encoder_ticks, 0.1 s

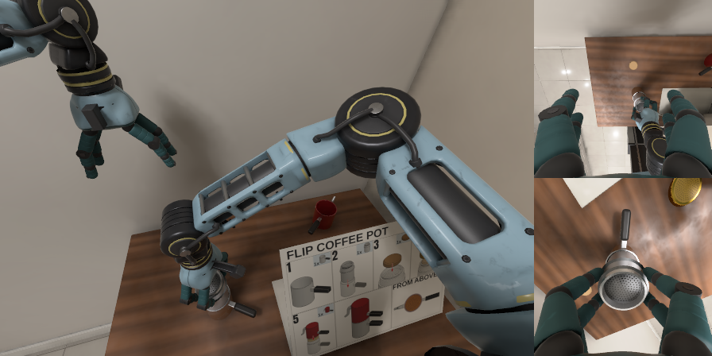R joints 105 1 -115 101 -78 63 123, 349 62 154, 0 0 -100, -88 48 0, 48, tips 19 -32 130, 19 33 131, -19 32 131, -19 -31 131. L joints 124 32 -105 82 -62 97 -42, 502 151 408, 0 0 -100, 0 -100 0, 112, tips 19 66 131, 19 -66 131, -19 -66 131, -19 66 131. Torso joints 818. Base. Camera 135 -18 662, 71 -17 -69, -23 -97 0
3248,2058,738,3199,1158,2766,3443,48,19,-32,130,19,33,131,-19,32,131,-19,-31,131,3457,2408,852,2981,1338,3157,1574,112,19,66,131,19,-66,131,-19,-66,131,-19,66,131,818,0,0,2048

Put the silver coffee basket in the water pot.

3246,2056,735,3198,1154,2763,3444,33,18,-11,125,19,-1,119,-19,-1,119,-19,0,120,3457,2409,852,2981,1338,3157,1574,112,19,66,131,19,-66,131,-19,-66,131,-19,66,131,818,0,0,2048
